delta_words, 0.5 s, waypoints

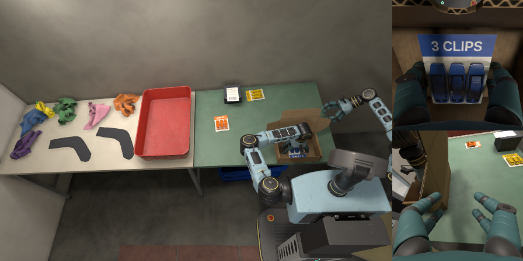R 561 1230 769, -82 57 -9, -2 11 99, 58, tips 19 -37 131, 19 37 131, -19 37 131, -19 -37 131. L 397 1376 635, 0 100 0, -100 0 0, 112, tips 19 66 131, 19 -67 131, -19 -67 131, -19 67 131. Base. Camera 1390, -13 85 51, 99 15 0

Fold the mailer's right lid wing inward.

R left 30 up 8 near 68 tipaway 10 ccw 10 tipleft 1 open 1t500500500i500500500m500500500r500500500 L down 8 tipaway 0 close 10t500498501i500502502m500501500r500496502 B500501500
